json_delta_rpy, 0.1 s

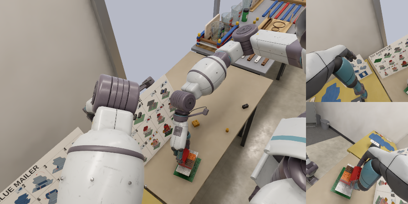R 420 106 120, -13 0 -99, -21 98 2, 37, tips 22 19 153, 21 96 154, 9 56 78. L 520 328 506, 0 0 -100, -100 0 0, 119, tips 22 14 152, 30 -130 154, 6 -130 154. Base. Camera 109 517 1052, 50 -46 -74, -76 -64 -12

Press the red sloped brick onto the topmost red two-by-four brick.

{"right": {"position": {"x": 0.0, "y": 0.1, "z": -3.1}, "grip": 0.18}}
